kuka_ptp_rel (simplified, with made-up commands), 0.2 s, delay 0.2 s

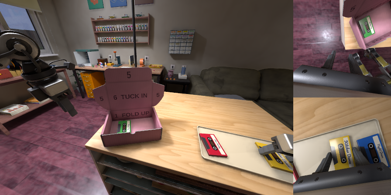R joints 127 127 -113 130 -115 90 32, 271 -504 821, 36 -20 -91, -48 -88 0, 65. L joints 105 52 -83 100 -79 97 11, 457 221 960, 13 -11 -99, -63 -77 0, 40. Torso joints 268. Base. Camera 130 -13 1169, 87 -13 -48, -15 -99 0

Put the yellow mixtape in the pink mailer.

R: PTP_REL {A1 -0.02, A2 -0.33, A3 0.79, A4 0.05, A5 0.61, A6 0.61, A7 0.10}
R: GRIP(60.3)
